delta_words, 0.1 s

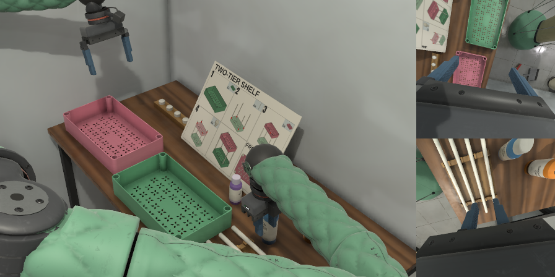R 144 966 934, 8 100 5, 79 -10 60, 32. L -272 753 1359, 19 95 -23, -77 0 -63, 110. Base. Camera 1879, 0 60 80, 100 0 0

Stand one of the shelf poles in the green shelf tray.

R right 5 down 40 away 29 tipaway 3 tipright 3 L right 0 B500500500
